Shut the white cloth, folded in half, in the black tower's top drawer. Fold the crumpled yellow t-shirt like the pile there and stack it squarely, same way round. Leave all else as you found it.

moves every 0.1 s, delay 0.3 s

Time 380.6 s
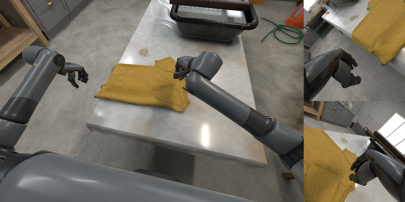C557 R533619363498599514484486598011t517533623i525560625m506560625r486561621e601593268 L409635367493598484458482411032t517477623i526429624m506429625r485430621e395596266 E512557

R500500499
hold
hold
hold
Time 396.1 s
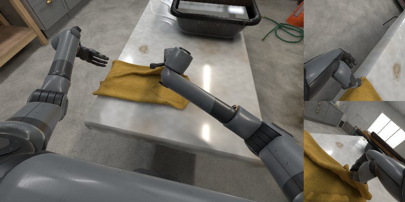C557 R520619379500597524500476597000t515537624i524552625m506552626r487548621e583595280 L435635410590544505540426445046t517484623i526422624m506422625r485422621e424593304 E512557

L515501496
L513500496
R500499499501500500500 L511500496
L507501497
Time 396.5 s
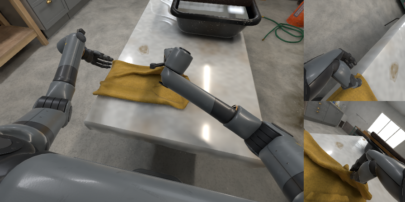C557 R520619379500597525500475597000t515537624i524552625m506552626r487548621e583595280 L441636409590542508539425448046t517484623i526422624m506422625r485422621e425597301 E512557

L504500498
hold
hold
L500500500
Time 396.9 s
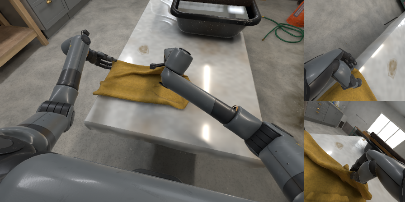C557 R520619379500597525500475597000t515537624i524552625m506552626r487548621e583596279 L445636407590542507539425447046t517484623i526422624m506422625r485422621e426599300 E512557

L500501500
L499502501
R500500500 L498503501
L498503500
L499503500
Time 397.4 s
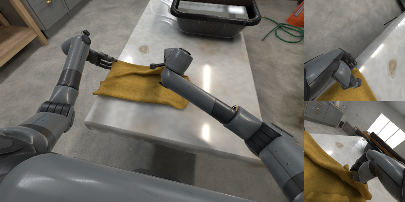C557 R520619379500597525500475597000t515537624i524552625m506552626r487548621e583596279 L445636407590542507539425447046t517484623i526422624m506422625r485422621e426599300 E512557

L499503500
L500503500
L500504500
L500504499
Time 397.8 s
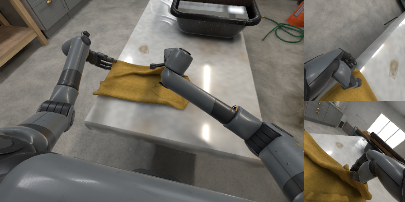C557 R520619379500597525500475597000t515537624i524552625m506552626r487548621e583596279 L445638407591542507539425447046t517484623i526422624m506422625r485422621e426599300 E512557

L500503499
Ri498475488 L500503500
L500503500
L500503500
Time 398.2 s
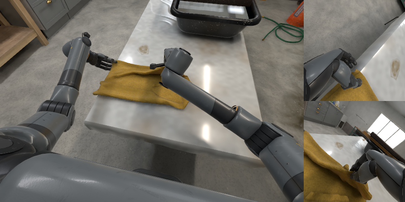C557 R520619379500597525500475597000t515537624i524552625m506552626r487548621e583596279 L444639407591542507539424447046t517484623i526422624m506422625r485422621e427599300 E512557

Rt507540479m500485492 L500504500
hold
hold
hold
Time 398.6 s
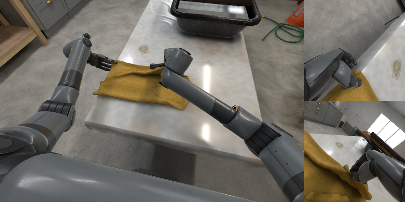C557 R520619379500597525500475597000t515537624i524551625m506552626r487548621e583596279 L444641407591542507539425447046t517485623i526422624m506422625r485422621e427599300 E512557

hold
L498501500t499498500
L497501500
L496500501
L495500501
L495500501t499497500
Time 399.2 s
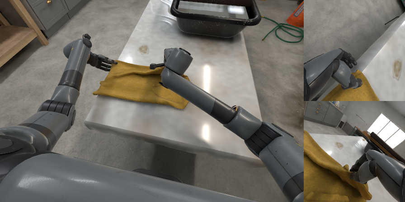C557 R520619379500597525500475597000t515537624i524551625m506552626r487548621e583596279 L444641408591542507539424447047t517486624i526422624m506422625r485422621e427598301 E512557

L495500501t499497500
L495500501499499500500t499496500
L495500501
L496500501
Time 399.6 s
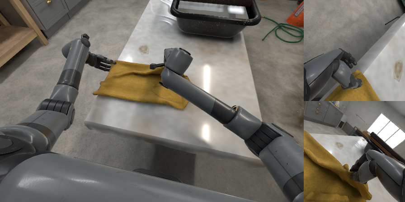C557 R520619379500597525500475597000t515537624i524551625m506552626r487548621e583596279 L442641408591542507539424448047t517486624i526422624m506422625r485422621e426597302 E512557

L497499501t501500500
L498499500t501501500
Lt501502500
hold
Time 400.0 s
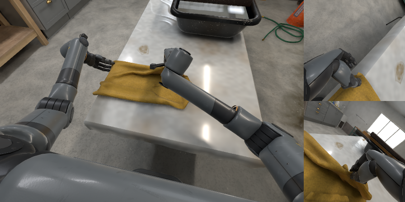C557 R520619379500597525500475597000t515537624i524551625m506552626r487548621e583596279 L440641408591542508539424449044t516483624i526422624m506422625r485422621e426596302 E512557

L500500500
hold
hold
hold
hold
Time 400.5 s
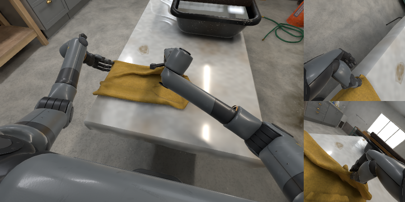C557 R520619379500597525500475597000t515537624i524551625m506552626r487548621e583596279 L440641408591542508540424449046t517484624i526422624m506422625r485422621e426596302 E512557

R500501501499500500500 L499498501t500506500i501494500m500495500r500495500
R500502503 L499497501t500511500i501489500m500489500r499489500
R499503505499499500500 L499496501t500513500i501487500m500487500r499488500
R499503505498498500500 L499496501501500501500m500491500
R499504506497498500500 L499495501
R499505507 L500496501500501500500i500499500
R500506508498499500500 L501498501
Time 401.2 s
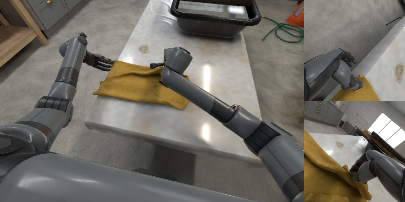C557 R519620380500597524499476597000t515537624i524551625m506552626r487548621e582595281 L439640409590542508540424448068t517495624i527411625m506411625r484411622e426596302 E512557

R500506507497498500500 L503500501
R500506507497498500500 L505500500
R500507507498498501500 L508499500
R500506507498498501500 L509500500
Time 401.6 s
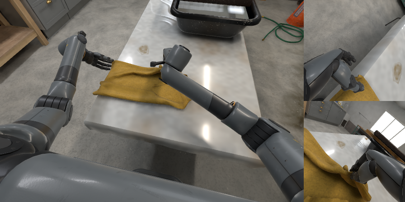C557 R519623383500598520497480598000t515537624i524551625m506552626r487548621e580593283 L439639409590542507540424448073t517498624i528409624m506409625r483409621e426595303 E512557

R501506507497498500500 L509500499
R500506507497498500500 L508500499
R499507506498498500500 L506501499
R499506505498498500500 L505502499
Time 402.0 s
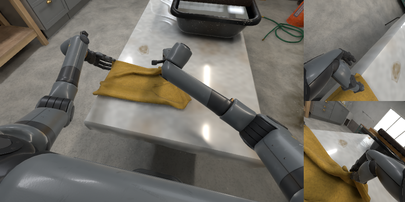C557 R519625386499599516494484599000t515537624i524551625m506552626r487548621e579592284 L442639409590542507539424448073t517498624i528409624m506409625r483409621e427596303 E512557

R500505505498499500500 L504502499
R500504504498499500500 L502502500
R500503503 L501502500
hold
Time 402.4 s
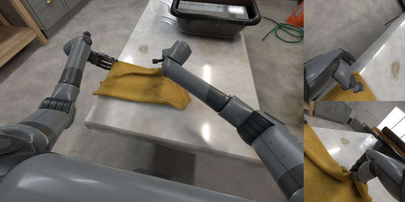C557 R519628389498599512491488599000t515537624i524551625m506552626r487548621e576590287 L445640409590542507540424448073t517498624i528409624m506409625r483409621e428598302 E512557

hold
hold
L500500500
L501502500
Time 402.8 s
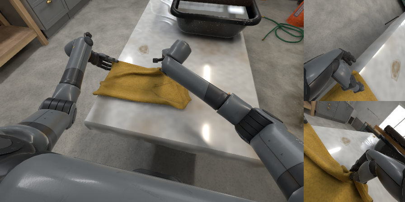C557 R519630390498599510490490599000t515537624i524551625m506552626r487548621e575590287 L446640409590542507540425448073t517498624i528409624m506409625r483409621e428598302 E512557

L501503500
L500504499
L500504499
L500504499
L500504500
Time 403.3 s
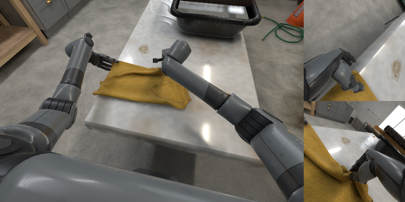C557 R519630390498599510490489599000t515537624i524551625m506552626r487548621e575590287 L446641409590542507539425448073t517498624i528409624m506409625r483409621e428598302 E512557

L500504500
L500503500
R500500500 L500503500
L500503500
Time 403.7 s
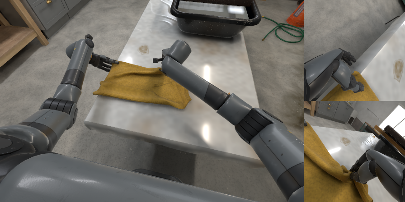C557 R519630390498599510490489599000t515537624i524551625m506552626r487548621e576590287 L446643409590542507539424448073t517498624i528409624m506409625r483409621e428598302 E512557

L501503500
Lt499497500
hold
Lt499495500
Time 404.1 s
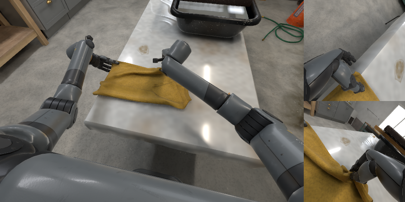C557 R519630390498599510490489599000t515537624i524551625m506552626r487548621e575590287 L446644409590542507539424448075t518501623i528409624m506409625r483409621e429597302 E512557

Lt498495500
hold
Lt498494501
hold
R500500500499500499500 Lt498494501
Lt498493501
R500500500500500500500
hold
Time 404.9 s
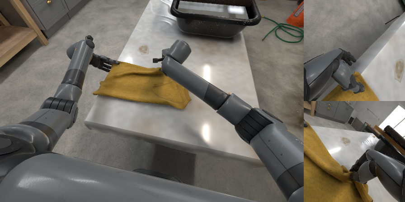C557 R519630390499599510490490599000t515537624i524551625m506552626r487548621e575590288 L446644409591542507539424448075t517500623i528409624m506409625r483409621e429597303 E512557

Lt498493500
Lt498492500
R500501501
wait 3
Lt499492500
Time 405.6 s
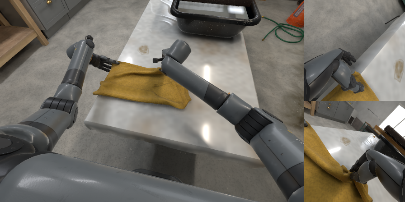C557 R519630390499599510490490599000t515537624i524551625m506552626r487548621e575590288 L446644409591542507539424448074t517499623i528409624m506409625r483409621e429597303 E512557

hold
hold
Lt499491501
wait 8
Lt499490500
hold
hold
hold
hold
hold
L498503500t498491501
R499500501 L497503500
L497504500
L496504501
R498501501 L495503501
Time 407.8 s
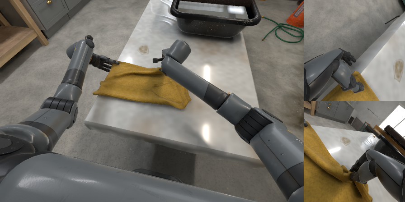C557 R519630390499599510490490599000t515537624i524551625m506552626r487548621e575590288 L446644409591542507539424448073t517498624i528409624m506409625r483409621e429597303 E512557

L494503501
R498500501 L494504501
R498500500 L494504501
R498501500 L495504501
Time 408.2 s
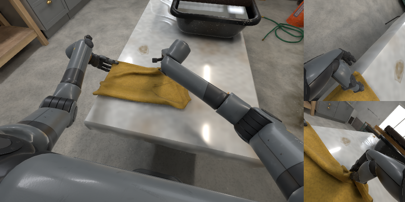C557 R518630390499599510490490599000t515537624i524551625m506552626r487548621e575590288 L444644410591542507539424448073t517498624i528409624m506409625r483409621e428596304 E512557

R498501501 L495504501
L494504501t498490500
R498501501 L494504500
R498501501 L494504500
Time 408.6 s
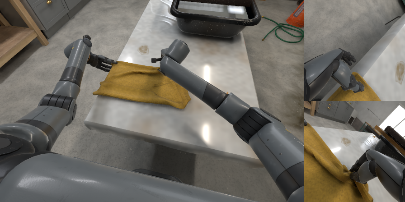C557 R517630390499599510490490599000t515537624i524551625m506552626r487548621e574590288 L443644410591542507539424448073t517499624i528409624m506409625r483409621e428595305 E512557

R498500501 L494504501t498489500
R498500501 L494503501
R498501501 L496503501
L498502501t499497500
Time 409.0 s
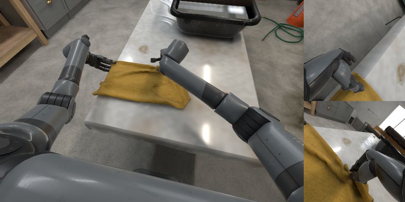C557 R517629391499599510490490599000t515537624i524551625m506552626r487548621e574590288 L440644411591542507539424448071t517496624i528409624m506409625r483409621e427594306 E512557

R499500500 L498501501t500499500
L498500501t500501500
R499500500 L498500501501499500500t500502500
Lt500504500
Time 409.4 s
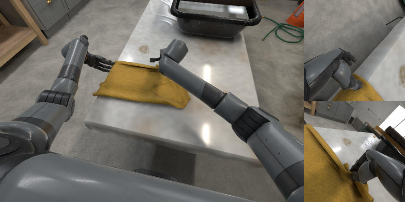C557 R516630391499599510490490599000t515537624i524551625m506552626r487548621e573589288 L439645411590542507539424448066t516491624i528409624m506409625r483409621e427592306 E512557

Lt501506500
hold
Lt501504500
hold
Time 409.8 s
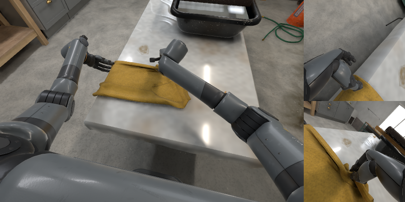C557 R516630391499599510490490599000t515537624i524551625m506552626r487548621e573589288 L438645411590542508540425447069t516494624i528409624m506409625r483409621e427593306 E512557

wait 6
L499498500t500503500i500498500m500497500r500497500
L497497500t500508500i501492500m500492500r499491500
L496495500t500510500i501490501m500490500r499490500
L497494500499501500500
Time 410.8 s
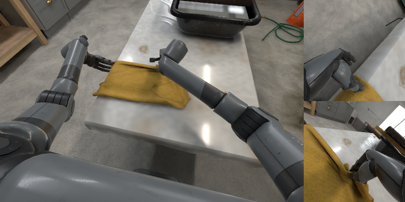C557 R516630391499599510490490599000t515537624i524551625m506552626r487548621e573589288 L438645411590542508540425447073t517498624i528409624m506409625r483409621e427593306 E512557

L499495500
L500496499
L502496496
L504496494
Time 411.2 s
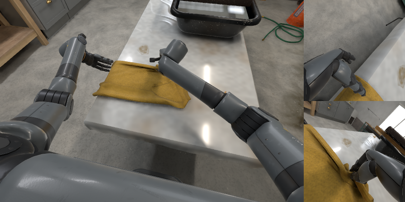C557 R516630391499599510490490599000t515537624i524551625m506552626r487548621e573589288 L437643411590542507539424448093t517508623i529398625m506399625r483399621e427592307 E512557

L506497492
L507497492
L508498492
L508498492
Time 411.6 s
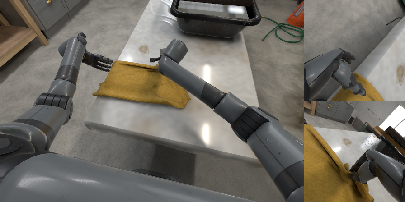C557 R516630391499599510490490599000t515537624i524551625m506552626r487548621e573589288 L439641409590542507540424448093t517508623i529398625m506398625r483399621e426595303 E512557

L507499493
L507499495
L508500496
L509500497
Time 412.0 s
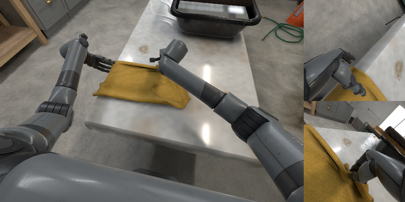C557 R516630391499599510490490599000t515537624i524551625m506552626r487548621e573589288 L442640405590542507540424448093t517508623i529398625m506398625r483399621e426600299 E512557

L508500498
L506500498
L505500498
L504500499
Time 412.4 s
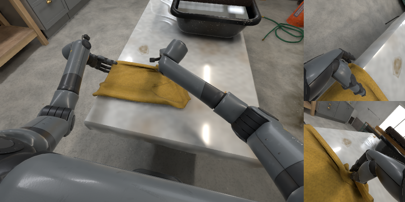C557 R516630391499599510490490599000t515537624i524551625m506552626r487548621e573589288 L445640404590542507539424448093t517508623i529398625m506398625r483399621e426602297 E512557

hold
hold
hold
hold
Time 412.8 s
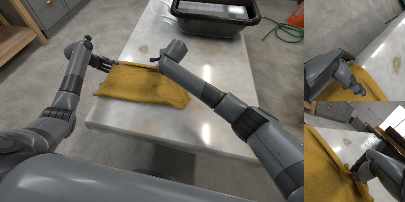C557 R516630391499599510490490599000t515537624i524551625m506552626r487548621e573589288 L447640404590542507539424448093t517508623i529398625m506398625r483399621e427602296 E512557

L500499500t500497501i500502500m500501500
L499498500t500493501i500505500m500505500r500504500
L498498501t500494500
L498498501i500504500m500505500
Lt500498500i500504500m500505500r500504500
L499498500t500496500i500504500m500505500
L499498501t500495500i500504500m500505500r500504500
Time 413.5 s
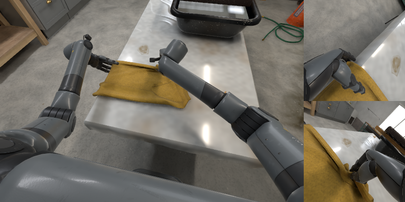C557 R516630391499599510490490599000t515537624i524551625m506552626r487548621e573589288 L446640404590542507539424448082t517502624i528403625m506403625r483402621e427602297 E512557

L498498501i500504500m500505500r500504500
L498498500t500496500i500504500m500505500r500504500
L499498500t500496500i500504500m500505500r500504500
L499498501t500496500i500504500m500505500r500504500
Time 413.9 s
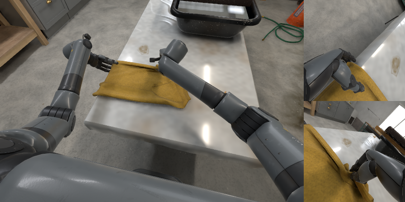C557 R516630391499599510490490599000t515537624i524551625m506552626r487548621e573589288 L446639404590542507539424448073t517497624i528408625m506408625r483406621e427601297 E512557

L498498501t500496500i500504500m500505500r500504500
L498498501t500496500i500504500m500505500r500504500
L499498501t500496500i500504500m500505500r500504500
L499498500t500496500i500504500m500505500r500504500
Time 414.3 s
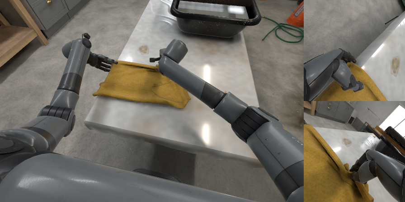C557 R516630391499599510490490599000t515537624i524551625m506552626r487548621e573589288 L445638405590542507539424448063t517493624i527413625m506414625r484411621e426601298 E512557

L499498500t500496500i500505500m500505500r500505500
L499498501t500496500i500505500m500505500r500505500
L499497501t500496500i500505500m500505500r500505500
L499498500t500496500i500505500m500505500r500505500
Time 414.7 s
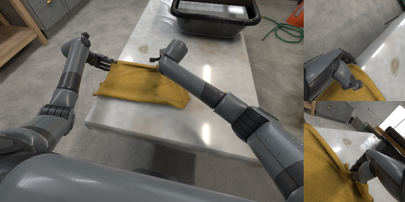C557 R516630391499599510490490599000t515537624i524551625m506552626r487548621e573589288 L444638405590542507539424448053t517489624i527418625m506420625r484416621e426601298 E512557

L498498500t500496500i500505500m500505500r500505500
L498498501t500496500i499505500m500505500r500505500
L499498501t500496500i499505500m500505500r500506500
L499498501t500496500i499506500m500505500r501506500
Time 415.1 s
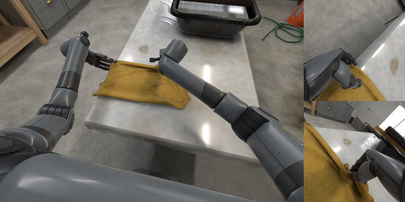C557 R516630391499599510490490599000t515537624i524551625m506552626r487548621e573589288 L444637405590542507539424448043t517484624i526424625m506426625r485422621e426600298 E512557

Lt500496500i499506500m500505500r501506500
L499498500t500495500i499506500m500505500r501506500
L498498500t500495500i499506500m500506500r501506500
L498498501t500495500i499506500m500506500r501506500
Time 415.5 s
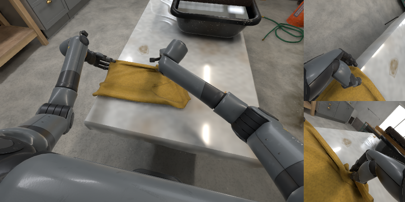C557 R516630391499599510490490599000t515537624i524551625m506552626r487548621e573589288 L443636406590542507539424448032t517480624i526430625m506432625r485429621e426600299 E512557

L499498501t500495500i499506500m500506500r501506500
L499498501t500495500i499506500m500506500r501506499
L498498501t500495500i499506500m500506500r501506499
Lt500494500i499507500m500506500r501506500
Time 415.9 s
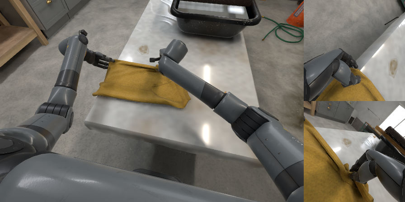C557 R516630391499599510490490599000t515537624i524551625m506552626r487548621e573589288 L443635406590542507539424448020t517475624i525438625m506439625r486436621e425599299 E512557

L499498500t500494500i499507500m500506500
Lt500494499i499507499m500506499r500505500
Lt500494499i499507498m500506499r501506500
Lt500494500r501506500
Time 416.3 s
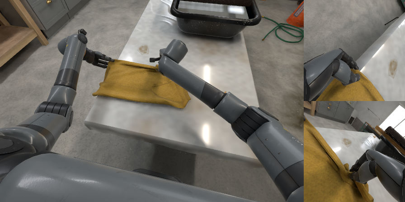C557 R516630391499599510490490599000t515537624i524551625m506552626r487548621e573589288 L442635406590542507539424448007t517469624i524445625m506446625r487443621e425599299 E512557

Lr500505500
Lt501485495i499509497m500505497r500504500
Lt504471487i499518492m500510495
Lt506461479i498525488m500513493
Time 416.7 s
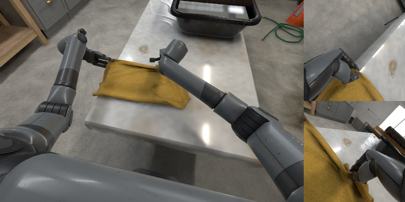C557 R516630391499599510490490599000t515537624i524551625m506552626r487548621e573589288 L442634406590542507539424448000t517466624i524450625m506451625r487450621e425599299 E512557

hold
hold
Lt506461479
hold
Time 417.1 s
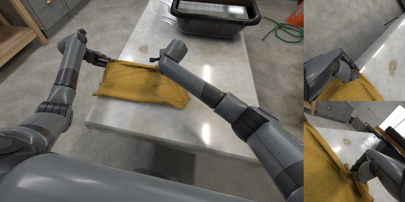C557 R516630391499599510490490599000t515537624i524551625m506552626r487548621e573589288 L442634406590542507539424448000t516464624i524452624m506452625r487453621e425599299 E512557

R501498500 L501498499502500500500
R503495501 L502496499504501500500
R505491501501500500500 L504495497506502500500e495506492
R506488501502501500500 L505493497508502500500
R507487501 L505492496510503500500
R507487501502501500500 L506491495511503499500
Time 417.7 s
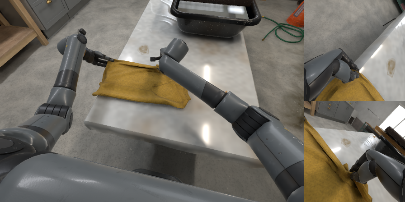C557 R517628391499599511490489599000t514537624i524551625m506552626r487548621e574589288 L443633406590542508539427443000t516464624i524452624m506452625r487453621e424600297 E512557

R506490500503501500500 L505493495511503499500
R504493499503502500500e507499498 L503494495512504499500
R503494498504502500500 L501495495512504499500
R501495496505502500500 L500496495512503499500
